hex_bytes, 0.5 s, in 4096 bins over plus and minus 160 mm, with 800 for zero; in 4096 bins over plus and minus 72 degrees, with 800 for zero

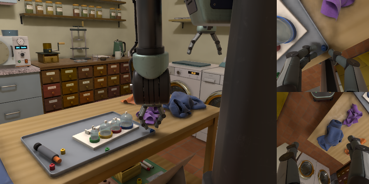R 327 88 1085, 0 100 0, -100 0 8, 126, tips 0 -75 146, 12 74 147, -12 74 147. L 62 385 863, 0 100 0, 99 0 13, 29, tips 0 24 146, 12 -22 146, -12 -22 146. Base. Camera 429, 0 27 96, 100 -2 0

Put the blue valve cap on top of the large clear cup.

8008008008008008000008008008008008008008008008007F97D888B800800800C48800800800800800800800800800800800800
